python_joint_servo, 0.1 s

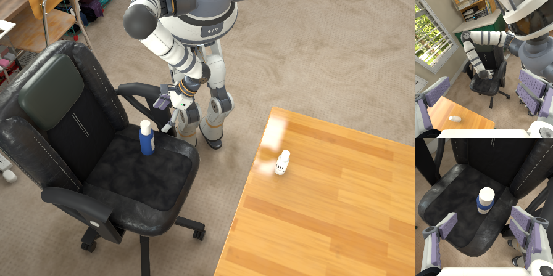R joints 145 23 30 127 -85 -73 6, 302 -292 712, -10 -58 -81, -98 18 0, 99. L joints 154 57 98 91 -16 -83 118, 307 118 1187, -15 -87 -46, -87 33 -35, 120. Torso joints 367. Camera 1081 -514 1687, -52 27 -81, 42 91 4
right.servo_j([2.533, 0.407, 0.532, 2.219, -1.488, -1.278, 0.098])
right.gripper.move(0.099)
left.servo_j([2.692, 0.986, 1.707, 1.593, -0.278, -1.446, 2.056])
left.gripper.move(0.120)
torso.move(0.367)

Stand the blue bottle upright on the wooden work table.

right.servo_j([2.528, 0.405, 0.528, 2.220, -1.494, -1.275, 0.102])
